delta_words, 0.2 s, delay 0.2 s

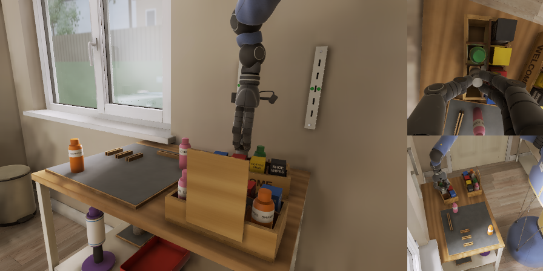R 131 185 675, -3 100 -6, -32 -7 -94, 10, tips 0 -16 177, 15 16 178, -15 18 178. Base. Camera 300, 1 24 97, 100 -4 0

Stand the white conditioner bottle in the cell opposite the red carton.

R down 1 away 1 open 3t500498500i500502500m500501500 B500500500
